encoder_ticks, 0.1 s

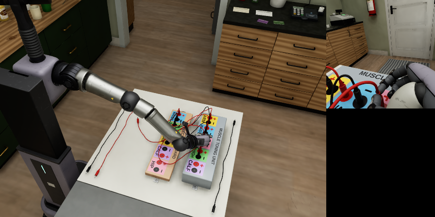R joints 5 84 71 31 -81 55 131, 200 -761 106, 83 11 -55, 14 -99 1, 0, tips 15 30 90, 16 45 91, 6 37 57, -8 35 50. Torso joints 825. Base. Camera -745 -886 1185, 68 25 -69, 35 -94 1
2103,3003,2852,2402,1131,2675,3533,0,15,30,90,16,45,91,6,37,57,-8,35,50,825,0,0,2048

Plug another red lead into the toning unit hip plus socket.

2085,2962,2844,2347,1141,2674,3559,0,14,34,89,16,41,90,6,37,58,-8,35,51,825,0,0,2048
